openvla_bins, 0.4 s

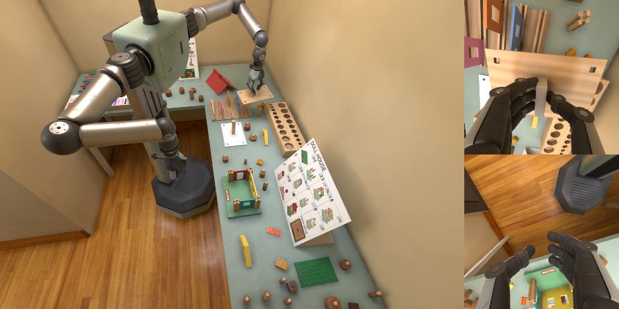R -247 92 1007, -2 63 78, 11 -77 63, 20, tips 0 -20 145, 23 18 146, 0 18 147, -23 18 146. L 148 -417 1413, -1 62 79, 95 -24 20, 10, tips 0 13 144, 23 -14 147, 0 -14 146, -23 -14 146. Base. Camera 1035, 2 -63 -78

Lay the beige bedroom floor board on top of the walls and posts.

128 128 128 128 128 128 42 128 128 128 128 128 128 128 128 128 128 128 128 103 163 92 128 176 188 0 128 128 128 128 129 128 128 128 128 128 128 128 128 128 128
